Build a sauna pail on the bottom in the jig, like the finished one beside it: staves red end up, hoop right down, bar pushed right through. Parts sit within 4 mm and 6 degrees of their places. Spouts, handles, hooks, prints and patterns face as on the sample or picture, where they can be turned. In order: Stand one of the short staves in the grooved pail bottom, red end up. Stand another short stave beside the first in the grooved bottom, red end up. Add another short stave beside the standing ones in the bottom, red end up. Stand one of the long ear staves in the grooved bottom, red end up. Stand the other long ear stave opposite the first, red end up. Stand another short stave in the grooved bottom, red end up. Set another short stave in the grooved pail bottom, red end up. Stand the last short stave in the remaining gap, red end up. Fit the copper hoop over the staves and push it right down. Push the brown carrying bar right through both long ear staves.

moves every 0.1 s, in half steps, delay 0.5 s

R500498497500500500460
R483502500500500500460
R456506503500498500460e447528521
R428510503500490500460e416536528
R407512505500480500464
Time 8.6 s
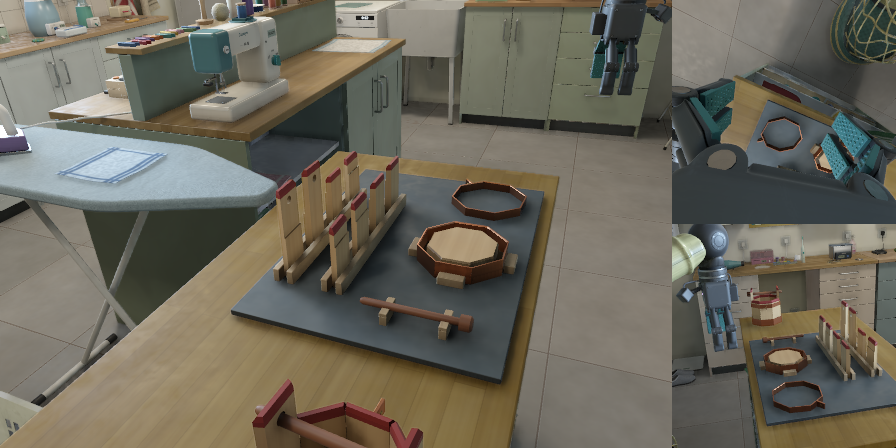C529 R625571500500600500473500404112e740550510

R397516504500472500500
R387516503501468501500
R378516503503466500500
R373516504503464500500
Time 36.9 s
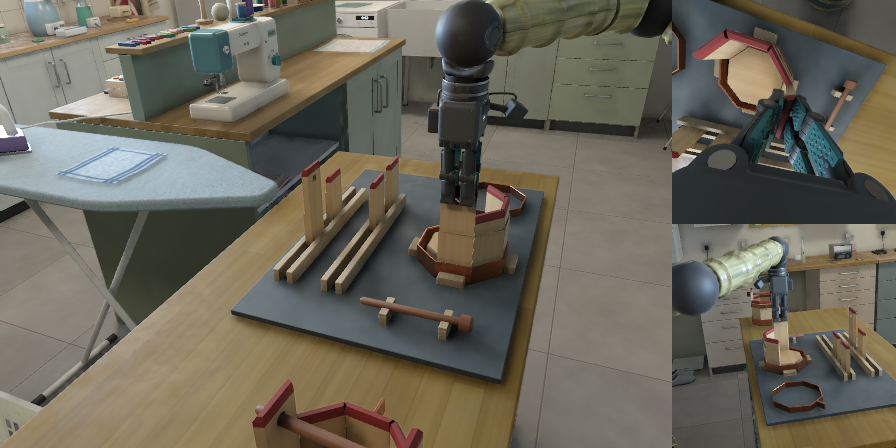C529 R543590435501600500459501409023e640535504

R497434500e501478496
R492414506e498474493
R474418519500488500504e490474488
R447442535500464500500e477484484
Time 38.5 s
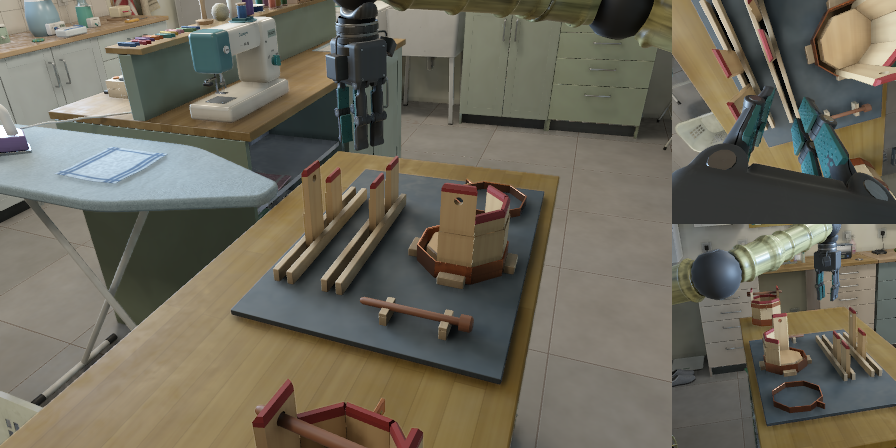C529 R504574459501600499556499417034e620533492

hold
hold
hold
R500520497
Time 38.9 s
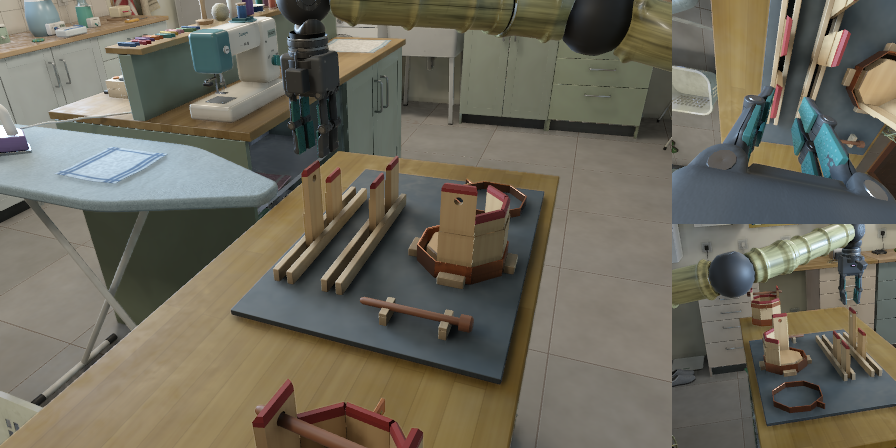C529 R486579466501600499588499453034e606537481

R500542497
R501552499e503524508
R501544499500500500466e503528508
R500526497e502518504
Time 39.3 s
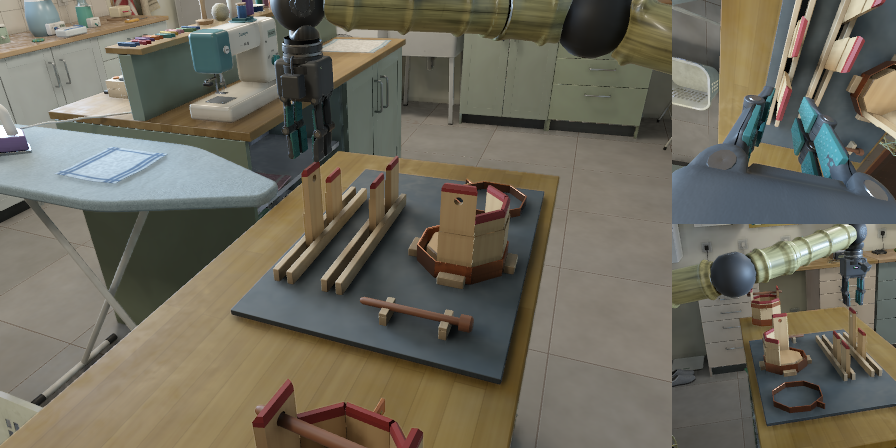C529 R484581466500600500590500457034e604537479

hold
R501498499
hold
hold
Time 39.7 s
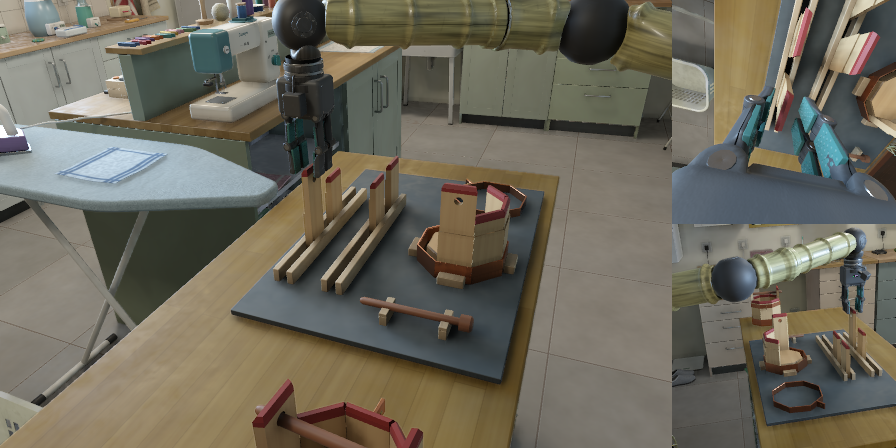C529 R484589466500600500590500457034e604540480

R501494499
R500472497
R501448499500502500500
R507438496500512500500
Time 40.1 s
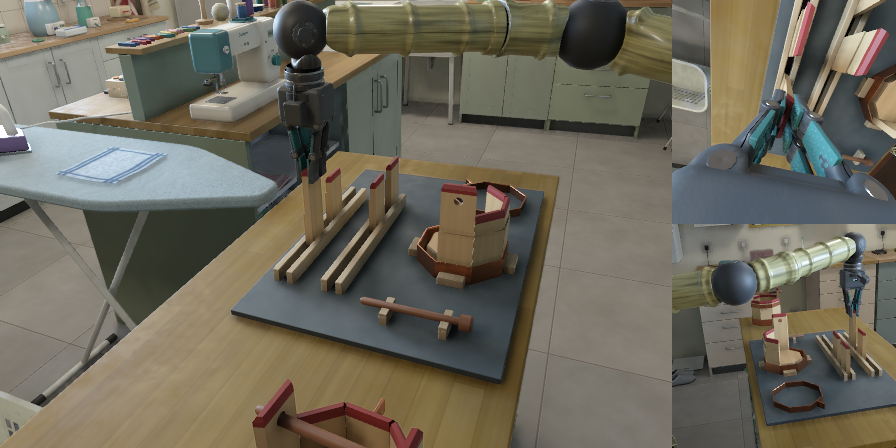C529 R484591466500600500590500457009e604542481

R520442494500526500500e514478508
R553456487500548500500e545486537
R589472485500568500500e572486560
R613486483499576499500e587488568
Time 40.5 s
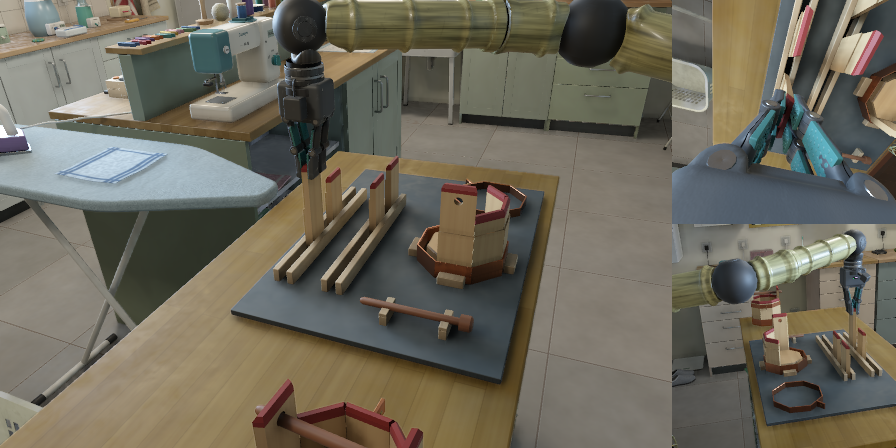C529 R484588466500600500590500457009e604541480

R620492484497578497500e595494568
R623498487497578497500e597498564
R624502494497580497500e601500559
R626502504497582497500e601506554
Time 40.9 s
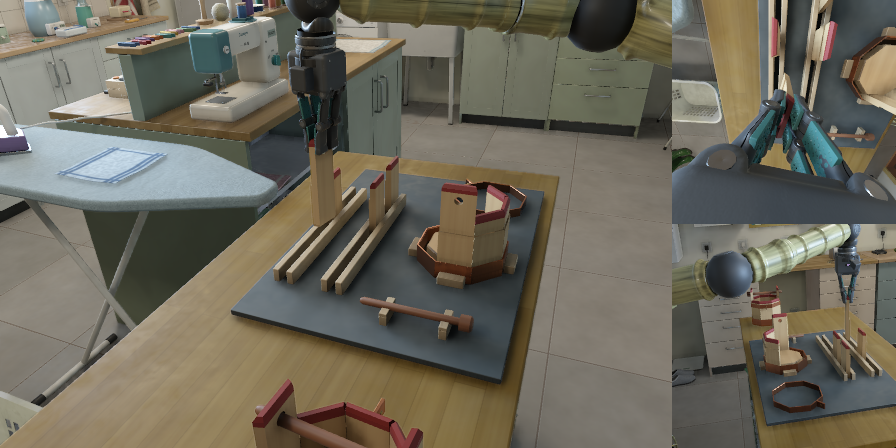C529 R492577464499600501575501434009e609536483

R623502509498584496500e603504548
R619506514500576497500e605508544
R611512514499564499500e597514537
R588516506499538499500e574516526
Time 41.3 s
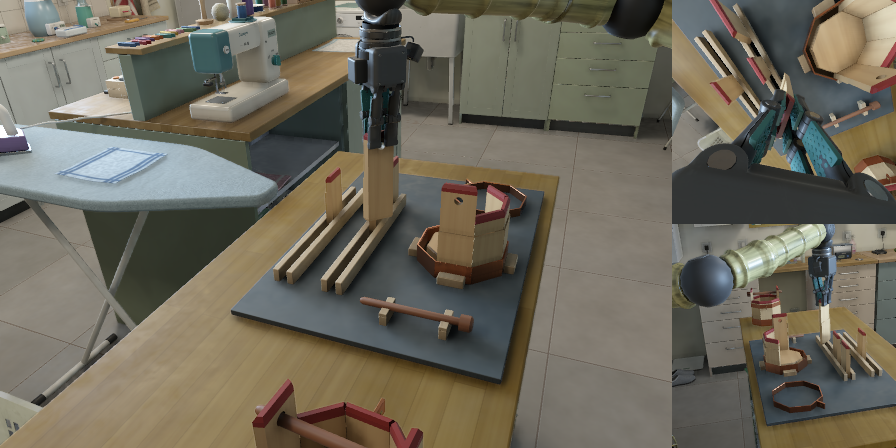C529 R518576461499600501527501404009e629534498

R561516500e550516517
R530510498500502497500e523510508
R510504498e509502503
hold
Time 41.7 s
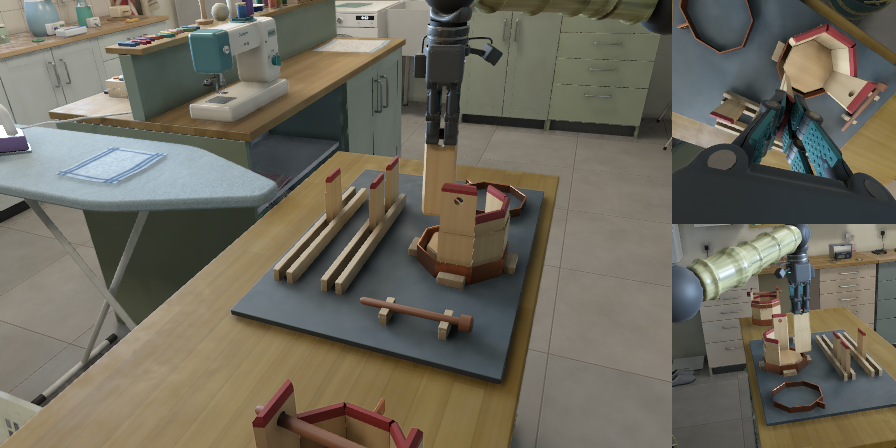C529 R543577464499600501470500405009e651535509

hold
R504510493
R508522491
R507526493
